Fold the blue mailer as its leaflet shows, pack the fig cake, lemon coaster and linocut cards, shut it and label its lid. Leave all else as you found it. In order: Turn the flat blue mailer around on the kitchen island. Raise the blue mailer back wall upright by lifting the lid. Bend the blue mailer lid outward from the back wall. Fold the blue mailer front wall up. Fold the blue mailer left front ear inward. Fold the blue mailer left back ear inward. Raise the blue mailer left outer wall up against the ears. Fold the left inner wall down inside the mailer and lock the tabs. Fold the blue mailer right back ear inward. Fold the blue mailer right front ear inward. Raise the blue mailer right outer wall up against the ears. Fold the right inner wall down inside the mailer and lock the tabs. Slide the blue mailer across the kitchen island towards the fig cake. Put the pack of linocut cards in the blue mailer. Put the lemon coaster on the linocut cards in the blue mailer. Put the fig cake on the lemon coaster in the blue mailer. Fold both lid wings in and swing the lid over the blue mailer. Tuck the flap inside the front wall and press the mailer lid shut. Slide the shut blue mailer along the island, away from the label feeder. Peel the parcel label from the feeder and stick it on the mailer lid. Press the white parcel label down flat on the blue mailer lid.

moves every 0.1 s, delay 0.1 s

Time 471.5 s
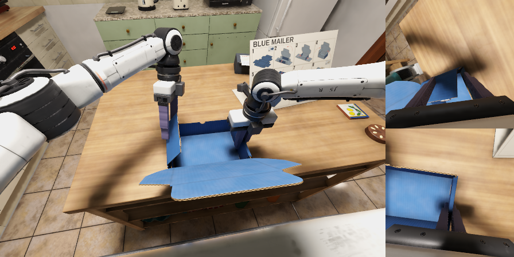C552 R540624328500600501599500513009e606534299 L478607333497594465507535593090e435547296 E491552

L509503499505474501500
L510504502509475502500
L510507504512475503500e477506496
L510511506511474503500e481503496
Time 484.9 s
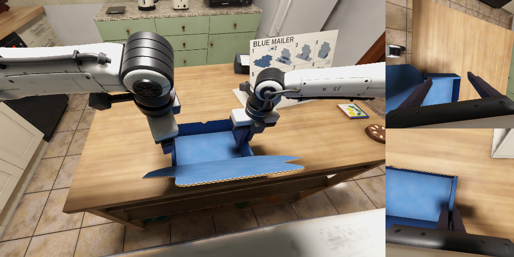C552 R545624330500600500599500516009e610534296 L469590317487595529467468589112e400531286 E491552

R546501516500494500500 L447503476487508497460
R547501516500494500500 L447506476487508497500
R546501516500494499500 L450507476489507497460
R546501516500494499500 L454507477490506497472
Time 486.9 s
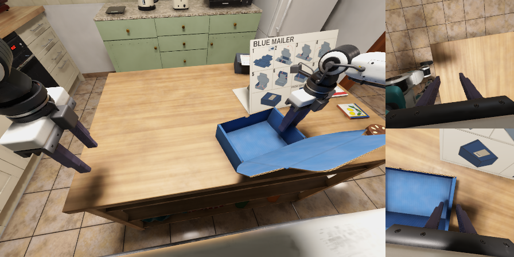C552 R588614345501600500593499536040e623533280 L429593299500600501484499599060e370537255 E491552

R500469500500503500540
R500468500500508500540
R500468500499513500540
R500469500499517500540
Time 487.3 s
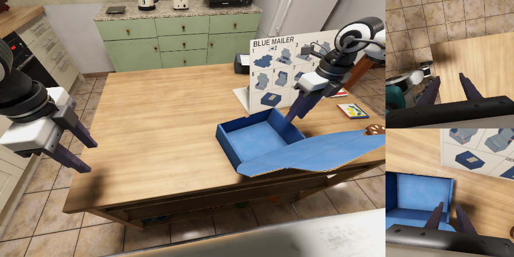C552 R588600345500600501596499528040e624529279 L430593299500600501484499599060e370537255 E491552

R500470500500517500540
R500473500500516500540
R500477500500514500526
R500483500500510500500
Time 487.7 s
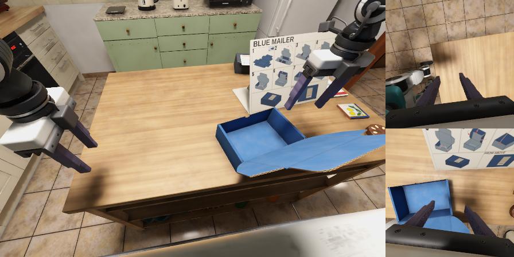C552 R588587345500600501600500503109e623527279 L430593299500600501484499599060e370537255 E491552

R500490500500506500500
R500496500
hold
hold
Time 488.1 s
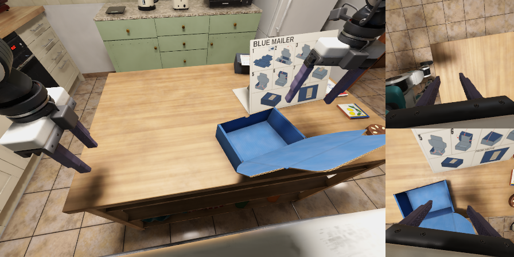C552 R588583345500600501600500495109e623526279 L430593299500600501484499599060e370537255 E491552

hold
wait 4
R492484491
R485469484
R489476488
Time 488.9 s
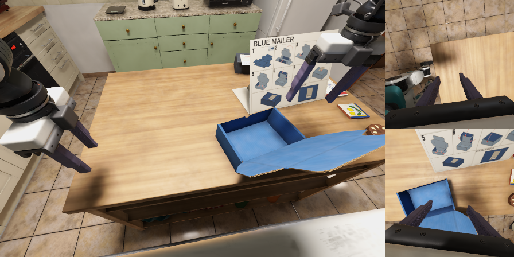C552 R584576341500600501600500495109e623524278 L429593299500600501484499599060e370537255 E491552

hold
R500501500
hold
hold
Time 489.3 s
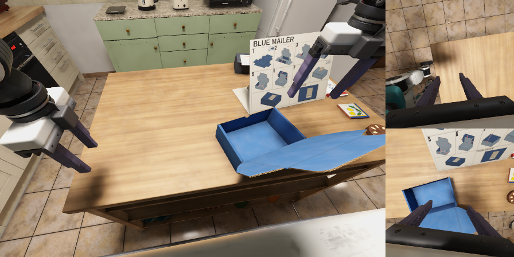C552 R584575340500600501600500495109e623524278 L429593299500600501484499599060e369537255 E491552

B500500504
B500500510
R500500500 B500500516
B500500523
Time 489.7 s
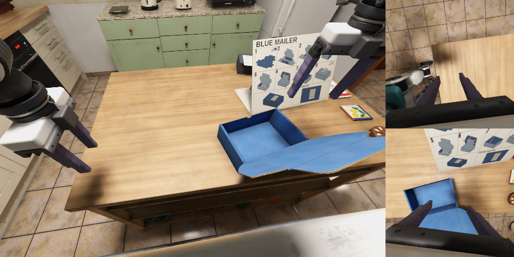C552 R584575340500600500600500495109e623524278 L429593299500600501484499599060e370537255 E491552

R499500500 L499500499 B500500530
B500500536
B500500542
B500500548
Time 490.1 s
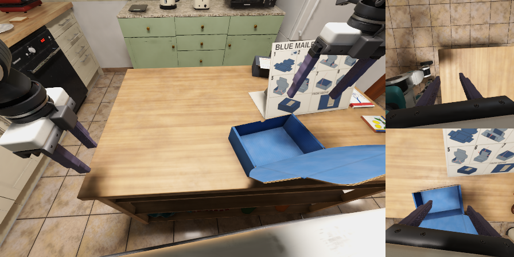C552 R583575340500600500600500495109e623524278 L429593299500600501484499599060e369537254 E491552

B500500553
R499500501 B500500558
B500500563
B500500567
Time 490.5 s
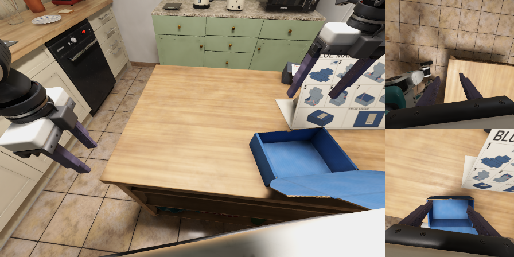C552 R583575340500600500600500495109e623524279 L429593299500600501484499599060e369537254 E491552

B500500571
B500500574
B500500577
L499500500 B500500579
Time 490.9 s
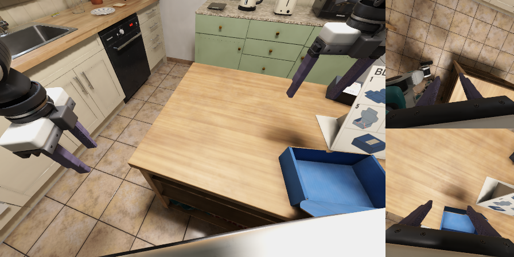C552 R583575340500600500600500495109e623524279 L429593299500600501484499599060e369537254 E491552

B500500581
B500500582
L500500499 B500500582
B500500582
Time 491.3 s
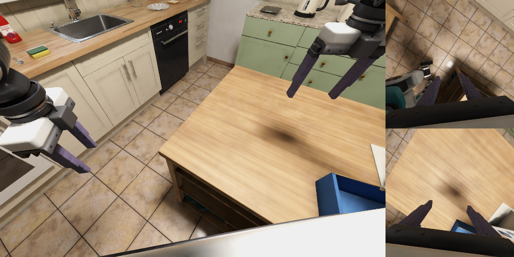C552 R583575340500600500600500495109e623524279 L429593299500600501484499599060e369537254 E491552

B500500582
B500500581
B500500579
B500500577
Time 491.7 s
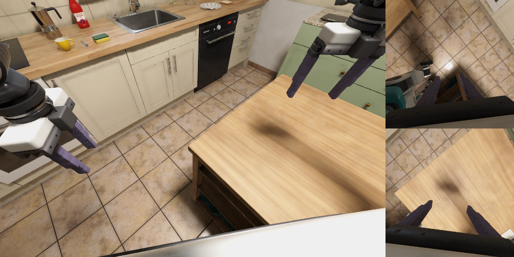C552 R583575340500600500600500495109e623524279 L429593298500600501484499599060e369537254 E491552

B500500574
B500500571
B500500567
B500500563
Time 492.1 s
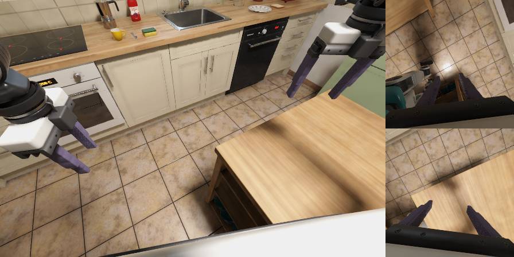C552 R583575340500600500600500495109e623524279 L429593298500600501484499599060e369537254 E491552

B500500558
L501500501 B500500553
B500500548
B500500543
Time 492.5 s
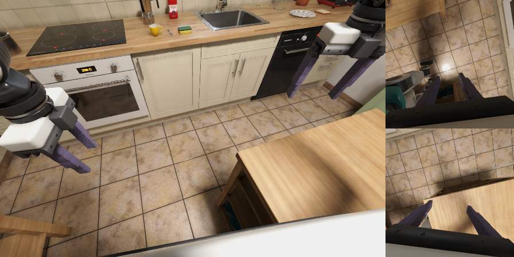C552 R583575340500600500600500495109e623524279 L429593299500600501484499599060e369537254 E491552

B500500536
R501500499 B500500530
B500500523
B500500517
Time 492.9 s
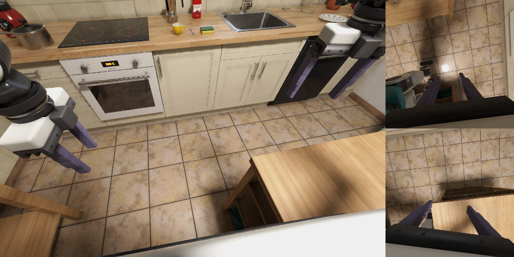C552 R583575340500600500600500495109e623524278 L429593299500600501484499599060e369537254 E491552

R501500500 L501500500 B500500510
B499500504
B493500500
B483500499
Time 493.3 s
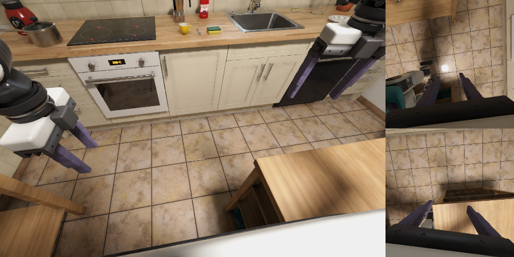C552 R584575340500600500600500495109e623524278 L430593299500600500484500599060e370537254 E491552

L500499499 B471500500
B460500500
B451500500
B444500500
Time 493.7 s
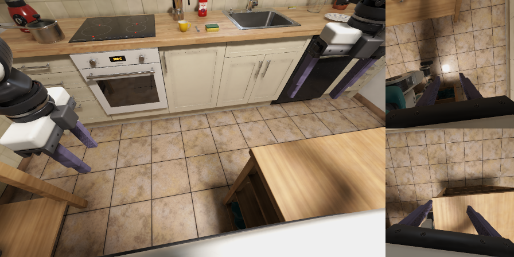C552 R584575340500600500600500495109e623524278 L430593299500600500484500599060e370537254 E491552

R500499499 B439500500
B436500499
B436500499
B438500500
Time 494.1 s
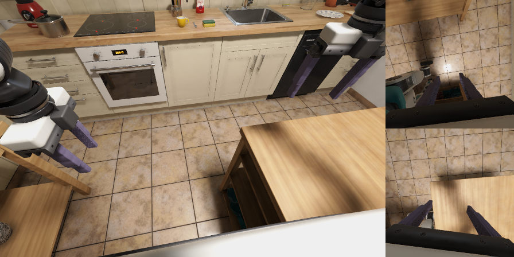C552 R583575340500600501600500495109e623524278 L429593299500600501484499599060e370537255 E491552

B441500500
B447500500
B455500500
B465500500
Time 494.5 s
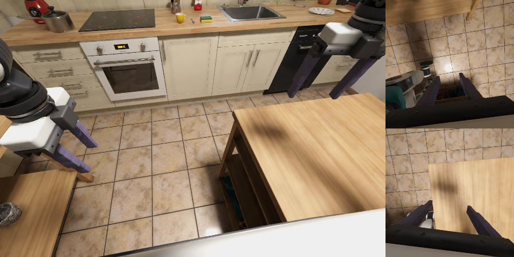C552 R583574340500600501600500495109e623524279 L429592299500600501484499599060e369537255 E491552

B475500500
B486500500
B496500498
B501500493
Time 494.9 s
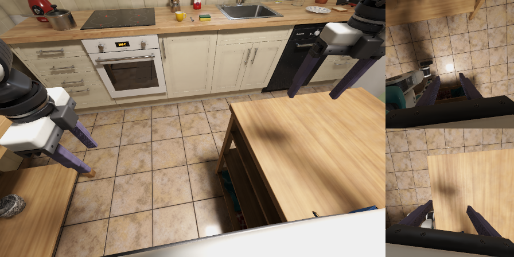C552 R583574340500600501600500495109e623524279 L429593299500600501484499599060e370537255 E491552

B501500486
B500500479
R501500498 B500500471
R501500499 B499500464
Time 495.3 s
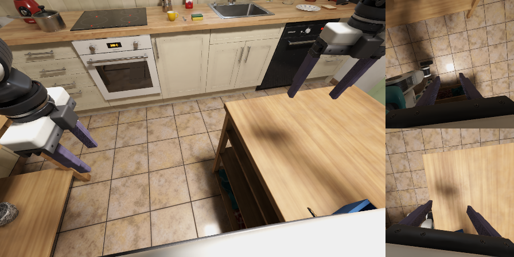C552 R584575340500600501600500495109e623524278 L429593299500600501484499599060e370537255 E491552

L501500501 B499500457
R501500500 B500500451
R501500500 L500500500500501500500 B500500444
B500500439
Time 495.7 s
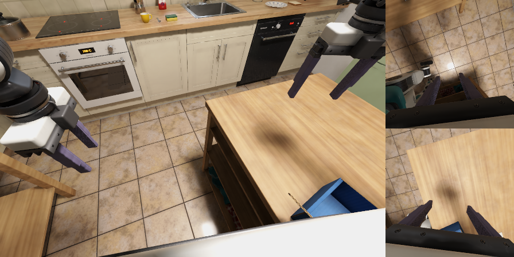C552 R584575340500600501600500495109e623524278 L430593299500600500485500599060e370537255 E491552

L501500500 B500500434
B500500430
B500500427
R501500499 B500500424
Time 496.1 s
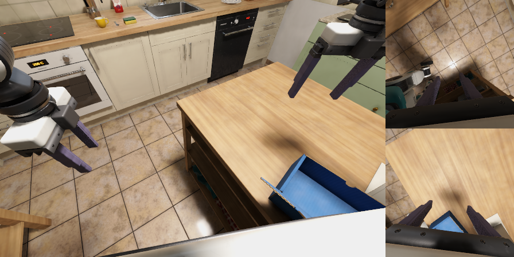C552 R584575340500600501600500495109e623524278 L430593299500600500485500599060e370537255 E491552

Re500496499 B500500421
B500500419
L500500500 B500500418
B500500418
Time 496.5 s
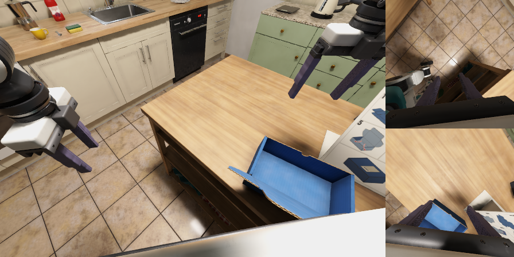C552 R584575340500600501600500495109e623524277 L430593299500600500485500599060e370537255 E491552

B500500419
B500500421
B500500423
B500500425
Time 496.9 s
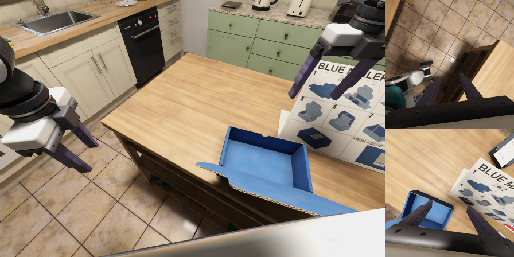C552 R584575340500600501600500495109e623524277 L430593299500600500485500599060e370537255 E491552

B500500428
B500500432
B500500437
R499500500 B500500443
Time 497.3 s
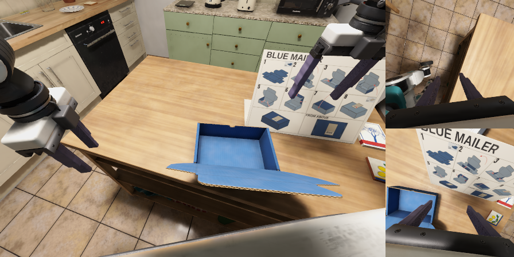C552 R584575340500600501600500495109e623524277 L430593299500600500485500599060e370537255 E491552

B500500448
B500500454
B500500461
R499500501 L499500499 B500500468
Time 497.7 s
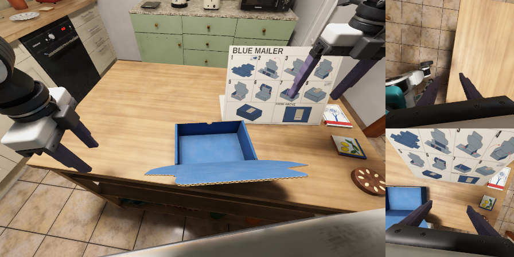C552 R584575340500600501600500495109e623524277 L430593299500600500485500599060e370537255 E491552

B500500475
B500500482
B500500490
hold
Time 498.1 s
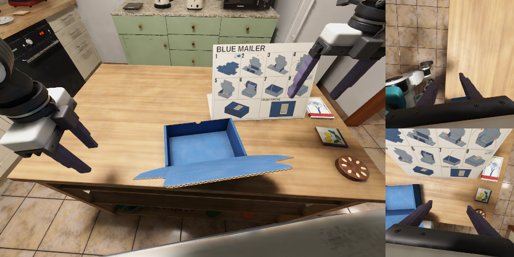C552 R584575340500600501600500495109e623523278 L430593299500600500485500599060e370537255 E491552

L499500500
hold
hold
R500500500
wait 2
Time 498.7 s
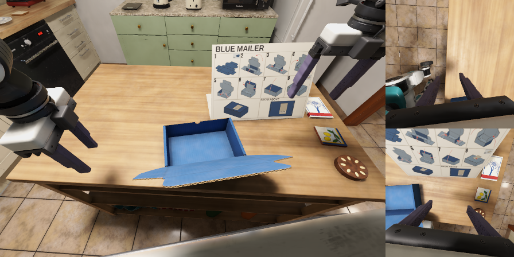C552 R584575340500600500600500495109e623523278 L429593299500600500485500599060e370537255 E491552

E495499
E476496
E450492
E434489
E440490
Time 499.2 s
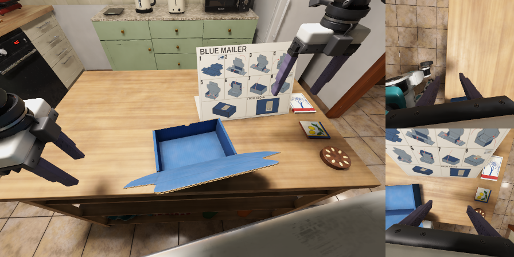C550 R565575353500600501599500512109e614524298 L420593286500600500469500595060e368537233 E482550

hold
hold
hold
hold
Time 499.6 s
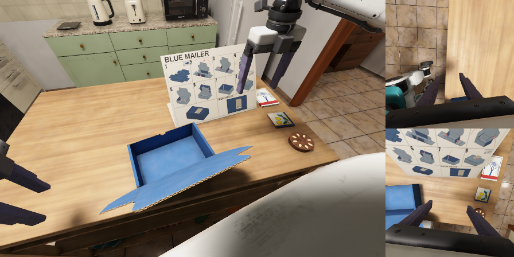C549 R549576360500600501597500524109e605524312 L413594276500600500457500590060e369538216 E474549

hold
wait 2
R513505504503500501505
R527510509505500501500
R540514514507500502500
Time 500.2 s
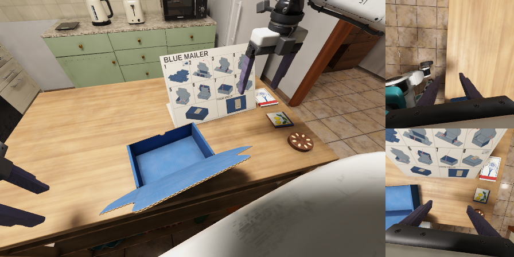C549 R555578362499600504597500524109e609527309 L413594276500600500457500590060e369538216 E474549

R546517519509500502500
R547520522510500502500
R545521524511500502500
R543523526511500502500
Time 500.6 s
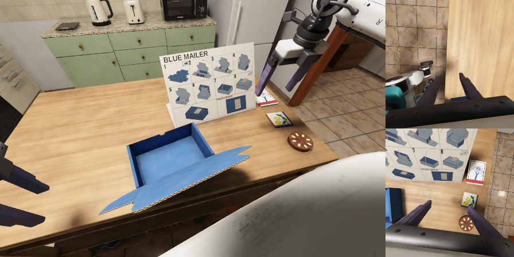C549 R575586371495598519597500525114e619535298 L413594276500600500457500590060e369538216 E474549

R541525528510500503500
R537527532510501503500
R532529535511501502500
R524531539511500502500
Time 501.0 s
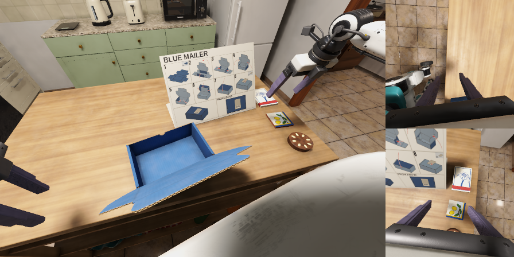C549 R591598385491594533597500524114e622538292 L413594276500600501457500590060e369538216 E474549

R517531541510500502500
R509529540508500502500
R502526536507500501500
R497521529
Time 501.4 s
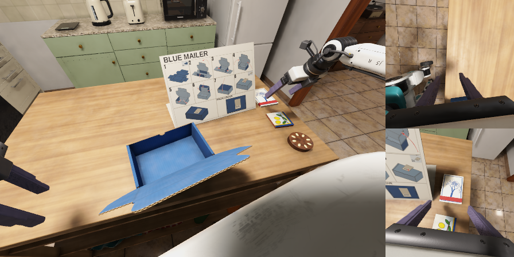C549 R596611402489589544597500525114e618538299 L413594276500600501457500590060e369538216 E474549

R495514521
R495507511
hold
R499500500
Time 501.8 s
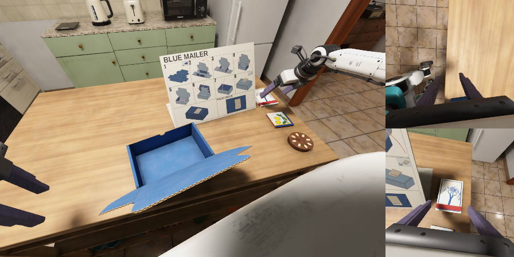C549 R595615408489588545597500524114e613538305 L413594276500600500457500590060e369538216 E474549

hold
R499502502
R497511513
R495520524
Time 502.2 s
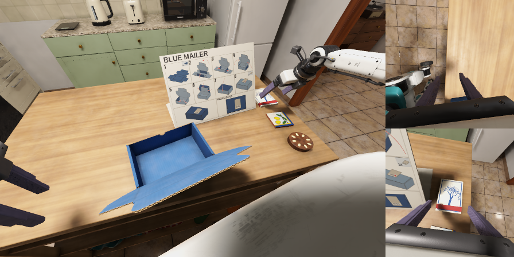C549 R595617410489588546597500524114e611539308 L413594276500600501457499590060e369538216 E474549

R494525529
R494524528
R496520518
R498515507
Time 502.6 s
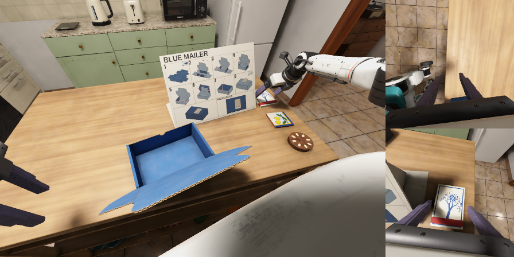C549 R592627421489589545597500525114e598545319 L413594276500600500457500590060e369537216 E474549

R500507502
hold
R500500500
R501500500500500500497
R501500500
